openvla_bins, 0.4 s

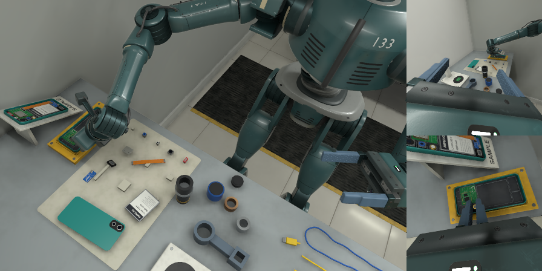R -339 1 869, -61 14 78, 54 -65 53, 10. L 259 77 593, -100 -6 0, 3 -55 84, 110. Base. Camera 773, 11 -58 -81

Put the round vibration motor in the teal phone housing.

128 129 130 128 128 128 32 128 128 128 128 128 128 255 128 128 128
